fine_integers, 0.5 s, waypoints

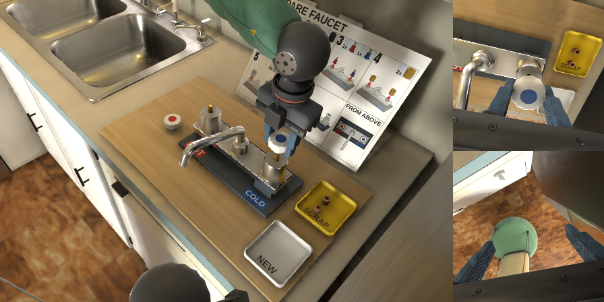R 468 -277 981, 0 0 -100, 0 -100 0, 110. L 792 -80 1084, 0 1 -100, 22 -98 0, 44. Base. Camera 451 -398 1575, 37 54 -75, 85 -53 3
46795,-27675,98087,-31408,3,39,11000,79195,-8012,108412,-31172,-3475,-59,4382,0,0,0

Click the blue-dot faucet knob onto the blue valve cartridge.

46788,-27612,98094,-31406,1,39,11000,79224,-8002,106584,-31197,-3478,-59,3425,1,-1,-3
